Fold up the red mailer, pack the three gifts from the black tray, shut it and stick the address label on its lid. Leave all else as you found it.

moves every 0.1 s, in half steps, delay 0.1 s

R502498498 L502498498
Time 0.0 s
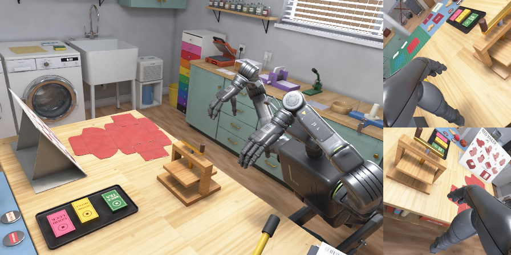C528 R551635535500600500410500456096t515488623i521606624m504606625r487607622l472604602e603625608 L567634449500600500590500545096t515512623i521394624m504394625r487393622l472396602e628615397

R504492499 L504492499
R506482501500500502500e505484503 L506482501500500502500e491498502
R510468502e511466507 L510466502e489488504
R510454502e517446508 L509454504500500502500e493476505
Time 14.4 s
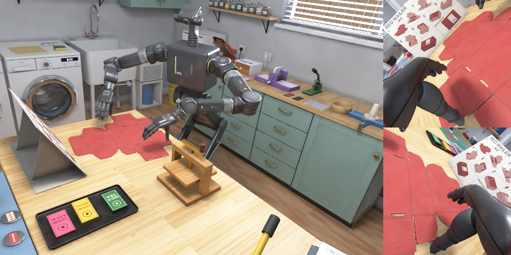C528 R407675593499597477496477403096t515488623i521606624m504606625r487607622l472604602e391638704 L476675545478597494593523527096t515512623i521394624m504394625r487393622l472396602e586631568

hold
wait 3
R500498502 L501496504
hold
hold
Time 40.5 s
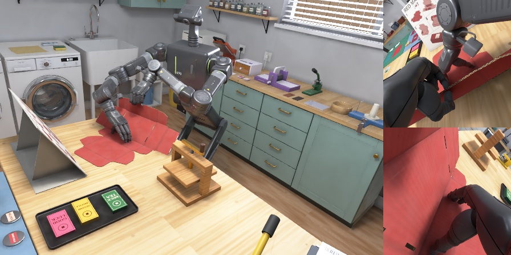C528 R430687565503600497582496443096t515486622i521606624m505606625r487607622l472604602e411638653 L445654587495600493558509581000t517468608i520454606m506455563r490457556l478458550e527637574

L531540544488500510500e516504493
Rt500505502 L539556554480498514500t499495495e516530503
R502512502m498502501 L540566552478500516500e514544511
R502498502t500506502 L535572547478500516500e511548515
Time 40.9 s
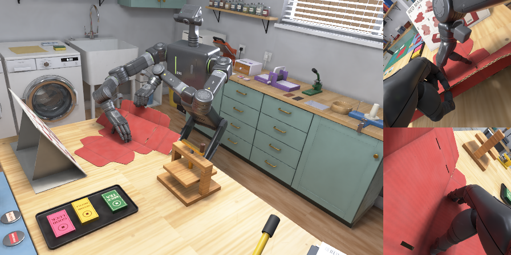C528 R430687565503600497582496443096t515487623i521606624m504606625r487607622l472604602e411638653 L450662594489598484556519580000t517468608i520454605m506455563r490457556l478458550e529636572

R502480502m498502501e492482500 L532574542478500516500e511546517
R502458500t501504501 L525568534480500514500e510546519
R502434500t501501500m500499500 L521560527485500511500e514546521
R502418502t500497499m501498499 L516554520490500508500e512542519
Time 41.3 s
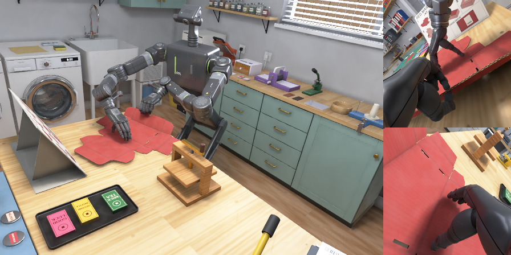C528 R430683565502600499582498443096t515492624i521606624m502608626r487607622l472604602e410635653 L455675600479593470554536576000t517469608i520454605m506455563r490457556l478458550e531644575

R502428502t500496499 L511538513493500505500
R502458502 L507520508
Rm501500500 L502506502
hold
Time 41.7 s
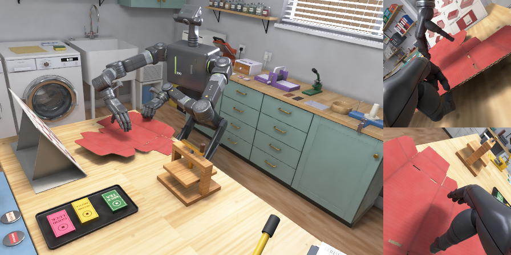C528 R430672565502600499582498442096t515488623i521606624m503606625r487607622l472604602e407629653 L456682603476591466553541574000t517469608i520454604m506455563r490457556l478458550e533650578

hold
hold
Rt517508502i501507497m500503500r500501500
Rt548538497i502520490m500516497r499508497l499502499
Rt559569479i504529482m500530490r498521491l496506496
